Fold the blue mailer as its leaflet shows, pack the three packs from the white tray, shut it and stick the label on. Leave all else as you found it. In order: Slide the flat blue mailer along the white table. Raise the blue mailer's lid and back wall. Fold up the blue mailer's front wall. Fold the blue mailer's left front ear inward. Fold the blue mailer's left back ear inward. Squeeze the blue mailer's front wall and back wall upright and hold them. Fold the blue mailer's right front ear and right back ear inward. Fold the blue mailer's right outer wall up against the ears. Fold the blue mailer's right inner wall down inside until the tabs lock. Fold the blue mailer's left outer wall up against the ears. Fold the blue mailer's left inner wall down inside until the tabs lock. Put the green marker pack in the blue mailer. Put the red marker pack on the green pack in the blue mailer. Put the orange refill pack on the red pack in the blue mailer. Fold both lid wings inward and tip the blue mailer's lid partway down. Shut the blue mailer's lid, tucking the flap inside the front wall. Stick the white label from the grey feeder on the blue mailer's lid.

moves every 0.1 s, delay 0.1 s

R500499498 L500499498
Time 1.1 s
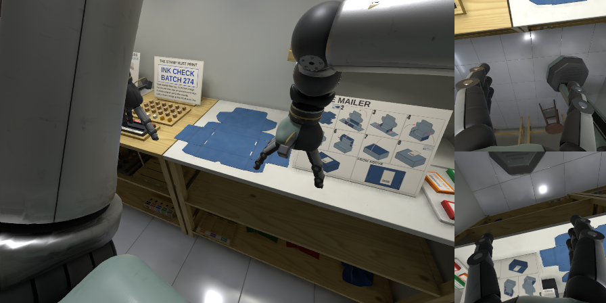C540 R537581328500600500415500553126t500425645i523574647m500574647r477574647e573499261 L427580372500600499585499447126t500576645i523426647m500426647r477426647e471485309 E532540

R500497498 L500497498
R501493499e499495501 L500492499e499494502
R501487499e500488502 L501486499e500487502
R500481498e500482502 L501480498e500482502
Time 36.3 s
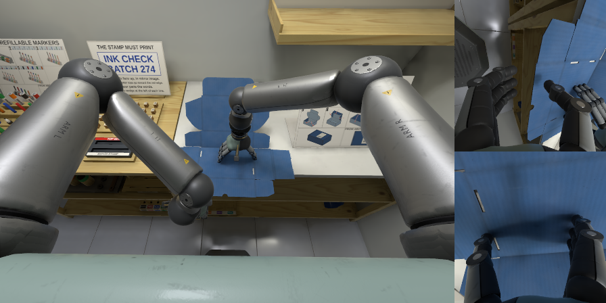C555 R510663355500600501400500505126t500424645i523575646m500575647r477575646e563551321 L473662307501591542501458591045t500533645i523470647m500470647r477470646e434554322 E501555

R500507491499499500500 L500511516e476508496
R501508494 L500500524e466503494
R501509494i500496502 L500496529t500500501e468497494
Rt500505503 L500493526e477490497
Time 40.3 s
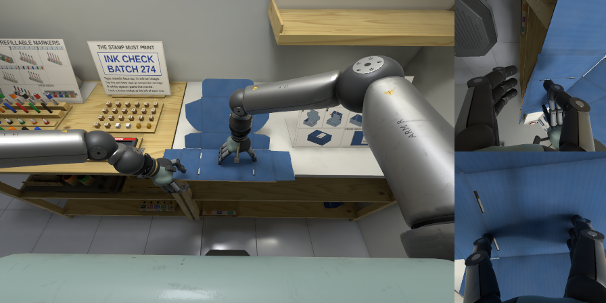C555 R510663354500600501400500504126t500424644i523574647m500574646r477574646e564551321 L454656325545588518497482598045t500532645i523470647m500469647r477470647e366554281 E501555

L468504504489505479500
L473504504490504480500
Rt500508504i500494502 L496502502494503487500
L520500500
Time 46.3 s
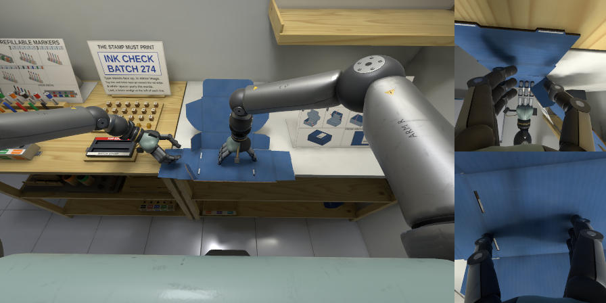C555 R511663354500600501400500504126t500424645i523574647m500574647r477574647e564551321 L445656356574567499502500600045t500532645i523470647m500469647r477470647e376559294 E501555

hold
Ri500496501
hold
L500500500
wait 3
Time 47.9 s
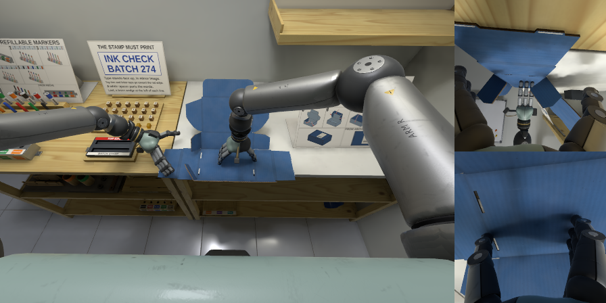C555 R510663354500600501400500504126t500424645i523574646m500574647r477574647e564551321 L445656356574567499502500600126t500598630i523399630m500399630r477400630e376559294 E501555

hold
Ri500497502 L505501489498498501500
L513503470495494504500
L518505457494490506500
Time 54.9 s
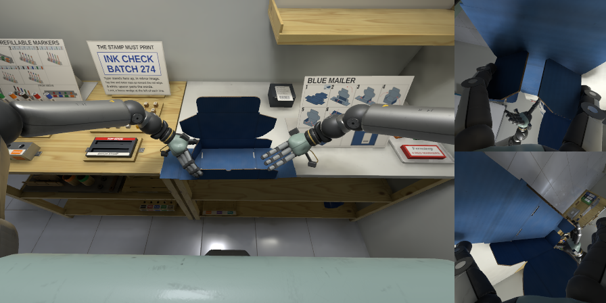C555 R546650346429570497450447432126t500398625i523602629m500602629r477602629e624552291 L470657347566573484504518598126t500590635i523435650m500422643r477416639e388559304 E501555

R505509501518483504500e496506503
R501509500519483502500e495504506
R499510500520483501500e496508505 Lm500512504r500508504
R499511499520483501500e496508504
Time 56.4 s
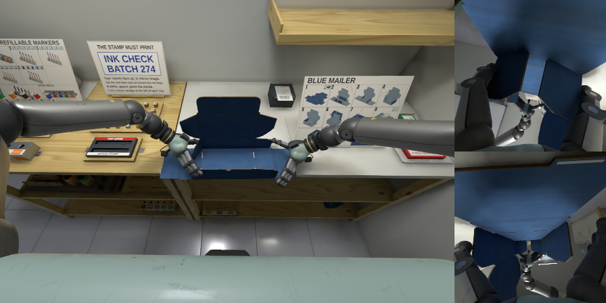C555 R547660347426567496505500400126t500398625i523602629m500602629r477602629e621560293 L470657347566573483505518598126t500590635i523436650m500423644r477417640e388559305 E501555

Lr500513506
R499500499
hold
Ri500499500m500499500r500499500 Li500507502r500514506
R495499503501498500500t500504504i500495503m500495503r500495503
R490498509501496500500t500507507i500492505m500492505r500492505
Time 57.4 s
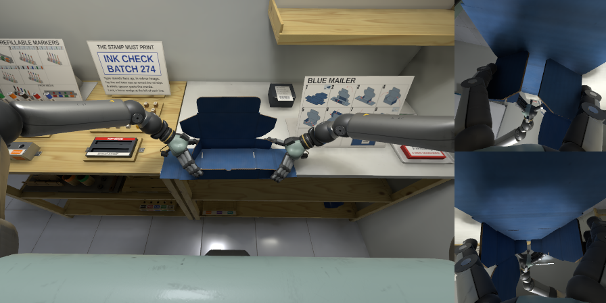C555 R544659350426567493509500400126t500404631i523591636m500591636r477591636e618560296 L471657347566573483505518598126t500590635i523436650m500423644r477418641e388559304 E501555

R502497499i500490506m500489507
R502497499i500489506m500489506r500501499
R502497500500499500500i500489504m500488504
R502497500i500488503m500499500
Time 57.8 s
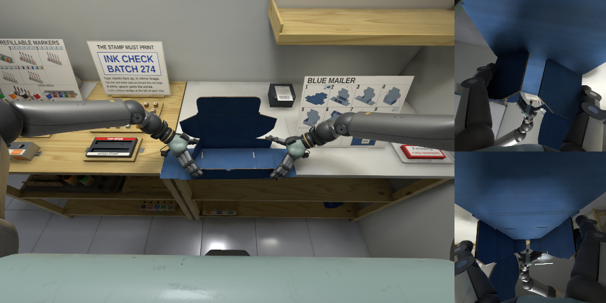C555 R544658350426567493510500400126t500399626i523580643m500580643r477583642e618559296 L470657347566573483505518598126t500590635i523436650m500423644r477418641e388559305 E501555

R501497500i500490501m500503498
R500498500t500501501i500495501m500499501r500498501
R500498500500499500500t500511508i500493502m500487504r500491504
R500498500t500523514i500487504m500478506r500484507
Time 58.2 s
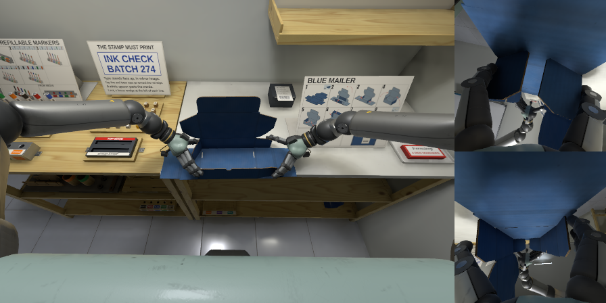C555 R545658350426567492511500401126t500399626i523568646m500576644r477586639e618559296 L470657347566573484504518598126t500590635i523436650m500423644r477418641e388559304 E501555

R500498500t500530515i500481504m500476505r500480507
R498499500500499500500t500523511i500485503m500484503r500486505
Rt500522510i500485500m500482500r500485506
R497500500500499500500t500518507i500489498m500483498r500487504
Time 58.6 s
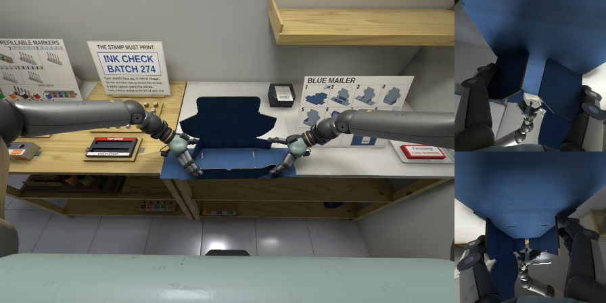C555 R545657350426567491512500401115t500423640i523552650m500555650r477567647e618558296 L470657347566573484504518598126t500590635i523437650m500423644r477418641e388559304 E501555

R497500499t500518506i500490498m500484498r500488504
R497499499500499500500t500529507i500483495m500479495r500480499
R497499500500498499500t500530505i500482495m500478495r500479497 Lt500487507i500506501r500514506
R497499500t500530500i500481495m500476495r500479495
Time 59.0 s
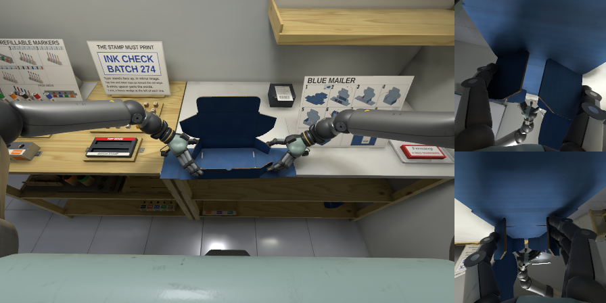C555 R544657350426567491513501401083t500440648i523538648m500541648r477552651e617558297 L470657347566573484504518598126t500591635i523437650m500423644r477418641e388559304 E501555

R497499500500499500500t500523495i500486497m500482496r500483495 Lt500485509i500507501m500511504r500516507
R497499500t500519492i500488498m500487497r500486496
R497499500500498500500t500518492i500485499m500484498r500481497
R497499500t500515493i500481499m500480499r500478497 L500503498i500505500
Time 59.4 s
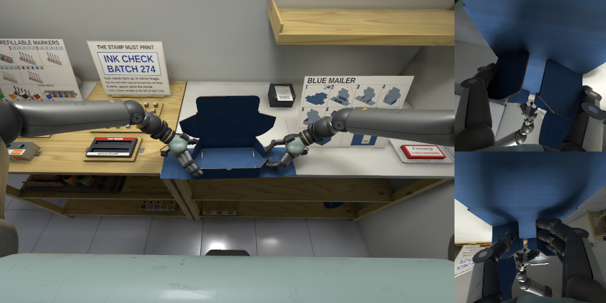C555 R543657350427567489515501401033t500467647i523518643m500518644r477533646e616558298 L470657347566573484504518598126t500592635i523438650m500424644r477418641e388559304 E501555

R495499500500499500500t500506498i500486501m500485501r500483499
R493499500500498500500t500497500i500494501m500493501r500489499
R491499500500498500500t500489503i500501502m500501502r500496500
R489499500500498500500 Lt500484509i500502501m500509503r500515506
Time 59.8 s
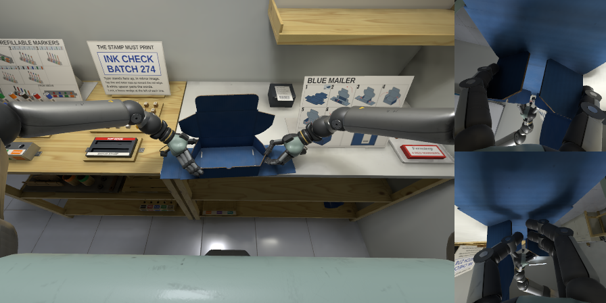C555 R542657350427567487518500402005t500479642i523502644m500502644r477520646e614558300 L470657348566573485502518598126t500592634i523440650m500425645r477419642e387559304 E501555

R488499500500498500500i500503501
R487499500501498500500t500491502i500502501m500502501r500501501
R485499501501497500500t500491501i500502501
R484499501500496500500t500490501m500502500r500502501
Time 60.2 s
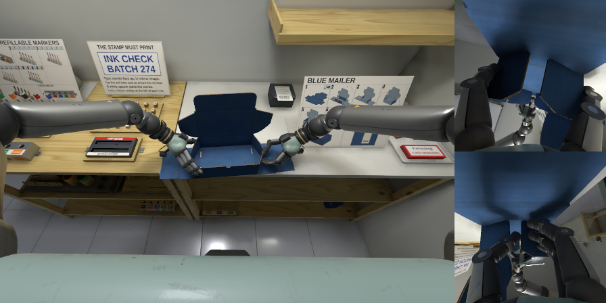C555 R539657350428567485521500402012t500474643i523505645m500504646r477518645e612558301 L469657348566574486500519598126t500593634i523440650m500425645r477419642e387559303 E501555

R482499501500496501500t500495501i500497500m500497500r500498501
R481499501500496500500t500494502i500518501m500519501r500511502
R483498500i500523501m500523501
R488498500 Lt500473513i500503500m500503500r500506502
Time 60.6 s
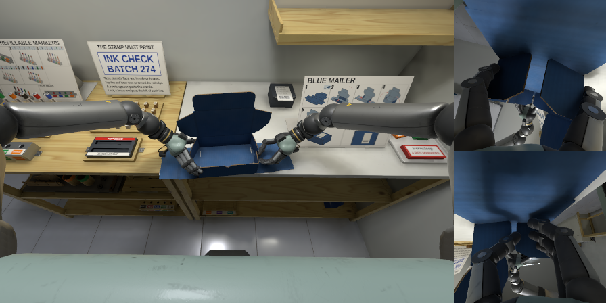C555 R535657350428567480526500404014t500476643i523507646m500507646r477516644e608558304 L468657348566574486499519598126t500594633i523440650m500425645r477419642e386559303 E501555

Rt500491502
hold
hold
R489498500501500501500
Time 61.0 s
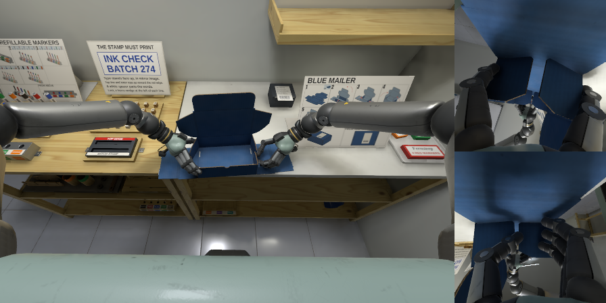C555 R534657350429567480527500404031t500479642i523527647m500527647r477521644e608558304 L468657349566574487500518598126t500591635i523440650m500422643r477416640e386559303 E501555

R486498499
R485498499
hold
hold
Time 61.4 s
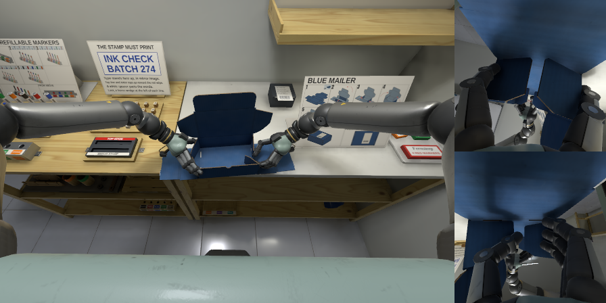C555 R531657349428566479528500404032t500478642i523528647m500528647r477524645e607559305 L469657348567574487500517598126t500590636i523441650m500422642r477416639e386559303 E501555

hold
Lt500473512i500503501m500508504r500511506
Rt500489503i500502500m500502500r500505501 Lt500472512i500504501r500512506
Rt500487503i500505500m500505500r500508501 Lm500509504
Rt500486503i500507500m500507500r500509501 Lr500514506
Rt500484503r500511501
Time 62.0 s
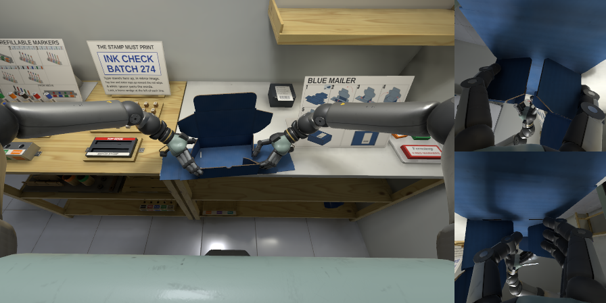C555 R531657349428567479528500404034t500478643i523530647m500530647r477526646e607559305 L470657348566574487500518598126t500589636i523442650m500421643r477415639e387559303 E501555

Rt500481503r500512501
Rt500478503r500514501
Rt500475503r500516501
Rt500472502r500517501
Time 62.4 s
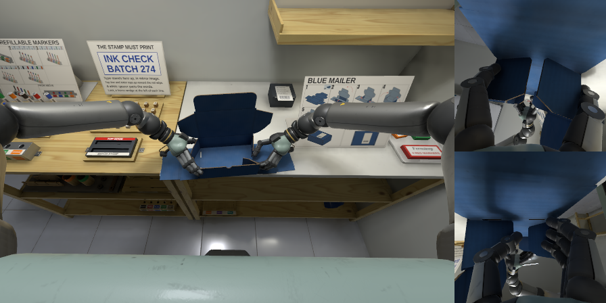C555 R531657349428567479528500404040t500477643i523535647m500535647r477526646e607559305 L470657348566574487500517598126t500589636i523442650m500421643r477415639e387559303 E501555

Rt500470502r500519501
Rt500468501r500521500
Rt500466501r500523500
Rt500463501r500525500
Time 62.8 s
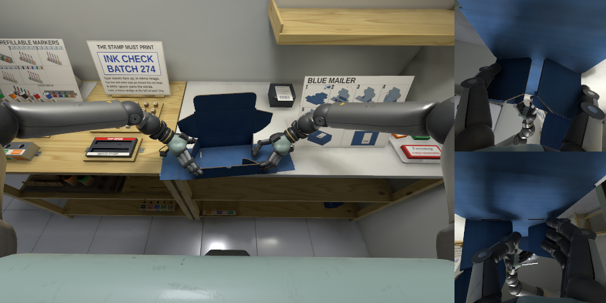C555 R531657349428566478529500404042t500476643i523535647m500535647r477526646e607559305 L470657348566574487500517598126t500589636i523442650m500421643r477415639e387559303 E501555

Rt500466499r500522500 Lr500515507
Rt500479497r500515499
Rt500512500i500495499m500495499r500494500 Lt500476510i500505501m500512504r500517508
R506498502t500532498i500489498m500490498r500484499
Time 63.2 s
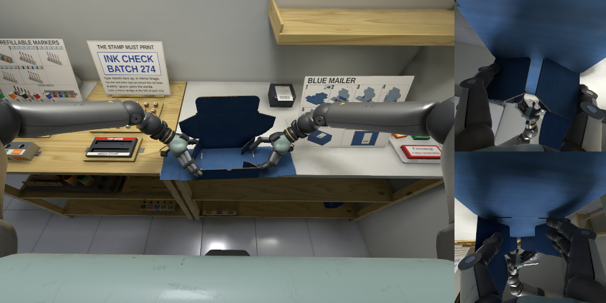C555 R530657350428567480528500404076t500442644i523535647m500535647r477548646e607559305 L470657348566574486503517599126t500587638i523441650m500420642r477413638e387559304 E501555

R523495508500498500500t500541495i500486497m500486497r500478498
R539493514500497499500t500532494r500483498 Lt500477510i500506501r500519508
R546491514t500497501i500509501m500508501r500501501
R541492509497501500500m500512502
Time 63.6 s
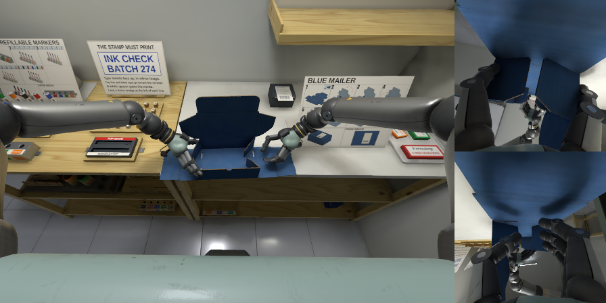C555 R540655354429567478530500404029t500476641i523523644m500523644r477528645e607557305 L470657348566574485503517599126t500587637i523441650m500420642r477413638e387559304 E501555

R530495500489509501500t500485504
R518497492483517500500
R514498486481521500500 L501503495
R514498482481521500500 L500503493
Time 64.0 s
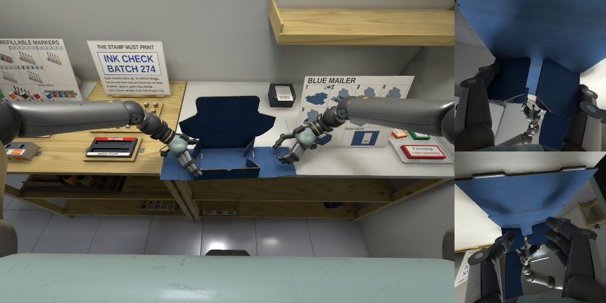C555 R553653354426564478517486402051t500465645i523534646m500534646r477534646e611557302 L470657347566574485503517599126t500587637i523441650m500420642r477414639e387559304 E501555

R514498481481521500500 L500503491t500478510m500512505
R513498481481521500500 L500503491
R512498481481521501500 L499503491
R513498480481521501500 L499503491
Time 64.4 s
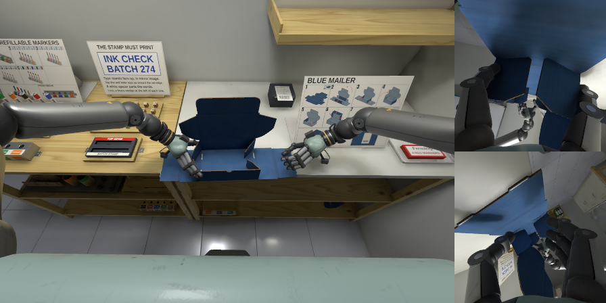C555 R560652346419558487482455412053t500464645i523535646m500534646r477534646e622561291 L470657346566574485503517598126t500588637i523442650m500421643r477415639e386559303 E501555

R513498480481520500500 L499503492
R512498481481520500500 L499503492
R512498482481521501500 L498503491
R512497481481521501500 L498503491
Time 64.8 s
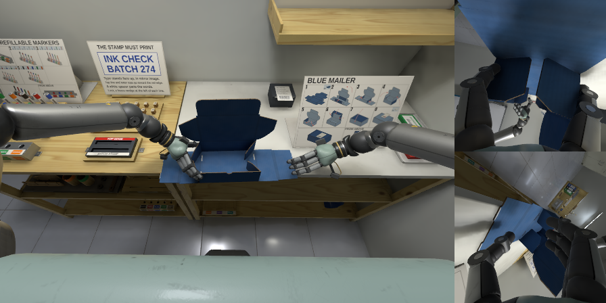C555 R565652339417555495461435435053t500464645i523535646m500535646r477534646e632564277 L470657344566574485504517598126t500588637i523442650m500421643r477415639e385559302 E501555

R512497481481521500500 L499503491
R512498481481521500500 L499503491t500479509i500504501r500519508
R512498481481520501500 L498503492
R511500482481520501500 L498503492
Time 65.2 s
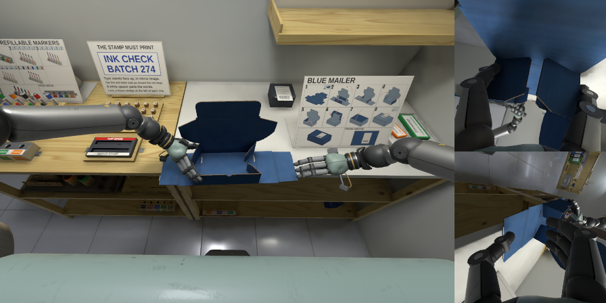C555 R571651330417555508445420477053t500464645i523535646m500535646r477534646e639563262 L470657342566574485504517598126t500588637i523442650m500421643r477415639e384559302 E501555

R508506483484518500500 L498503491
R505515485487515500500 L499503491
R498530489493508500500 L499503492
R493537493498502500500 L499503493
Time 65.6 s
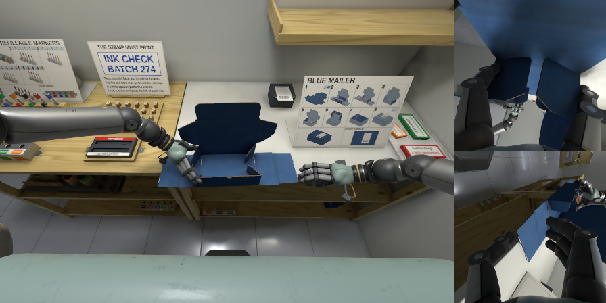C555 R574656324420557516443418510053t500464645i523535646m500535646r477534646e642562253 L470657340566574485504517598126t500588637i523442650m500421643r477415639e383559301 E501555

R494524496 L498503495
hold
hold
hold
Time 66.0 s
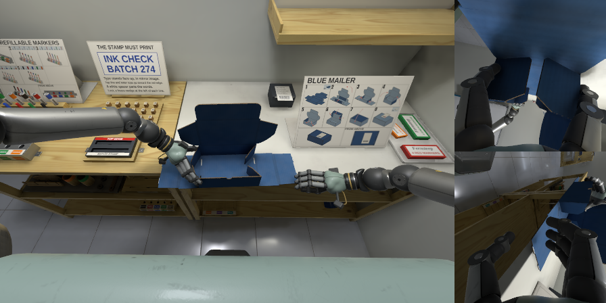C555 R573665322419557516444418510053t500464645i523535646m500535646r477534646e640567256 L470657339566574485504517598126t500588637i523442650m500421643r477415639e382559300 E501555

hold
R490497506500501500500t500501500r500499500
R480496511500502500500t500504500i500496500m500496500r500496500
R475496512499502500500i500498500m500498500r500498500
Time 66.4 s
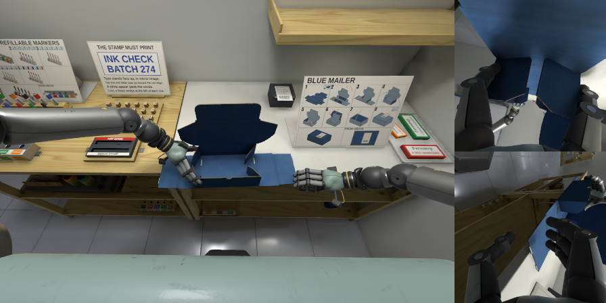C555 R570664324420557517444418511053t500464645i523535646m500534646r477534646e640567256 L470657339566574485504517598126t500588637i523442650m500421643r477415639e382559300 E501555

R477495511499502500500t500512497i500494499m500494499r500494499 Lt500480509r500520508
R486496507t500502500i500498500m500498500r500498500
R495496502t500506499i500497500m500497500r500497500
R499486499501500499500t500497501i500500501m500500501r500501501
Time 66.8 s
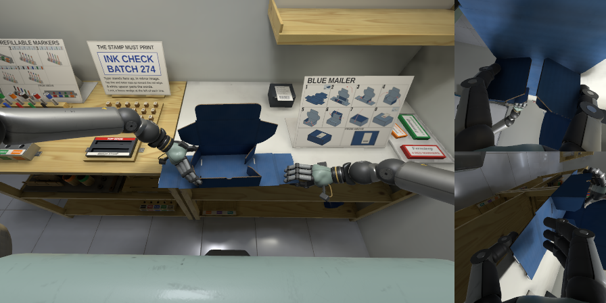C555 R562663328420557518444418513042t500471644i523530646m500530646r477530646e639569260 L470657339566573485504517598126t500588637i523442650m500421643r477415639e382559300 E501555

R498474500500500498500
R495470505499499497500t500496501r500501500
R493471510499497496500
R490473514499496496500
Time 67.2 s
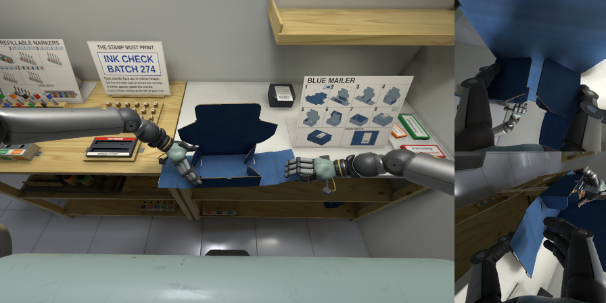C555 R561653330422560517441420513045t500468645i523531647m500530647r477531647e640565258 L470657339566574485504517598126t500588637i523442650m500421643r477415639e382559300 E501555

R489475517500495497500t500499500e495493519
R487477519500495497500
R486479520500495497500t500501500
R484480521500494498500t500502500 Lt500481509i500504501r500520509
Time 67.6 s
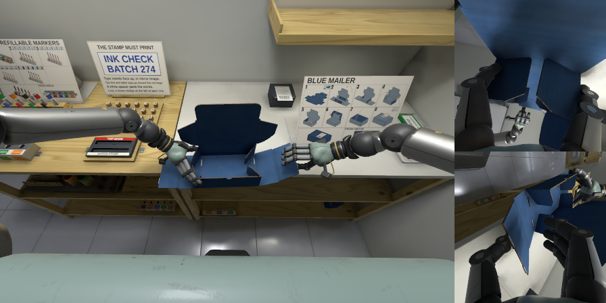C555 R557644337424564512437423510047t500466645i523531647m500530647r477531646e638562264 L470657339566574485504517598126t500588637i523442650m500421643r477415639e382559300 E501555

R484481521500494499500
R483482520500494500500t500503500
R482484520500494501500
R486489520500496501500t500503499
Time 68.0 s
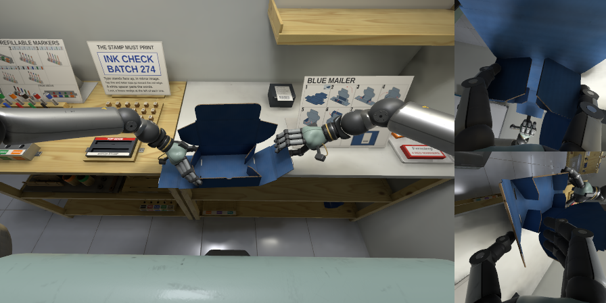C555 R551636346424565505435424504047t500466645i523531647m500530647r477531646e633561275 L470657338566573485504517598126t500589637i523442650m500421643r477415640e382559300 E501555

R491494518500498500500t500503499
R492494514500498500500
R491493510
R487491505500499500500t500502500
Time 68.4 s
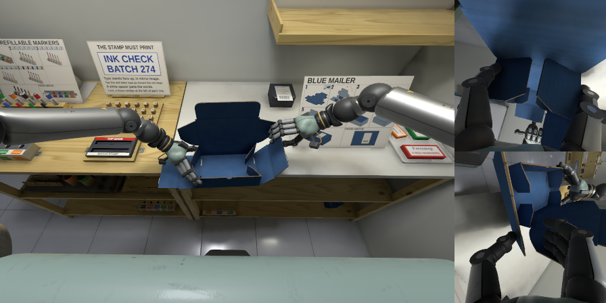C555 R546632354423564501436423501045t500468645i523531647m500530647r477530646e628561284 L470657338566573485503517598126t500589636i523443651m500422643r477415640e382559300 E501555

R483490500501498501500
R481490497501498502500 L499503496
R482492496500498503500
R484496491500498504500
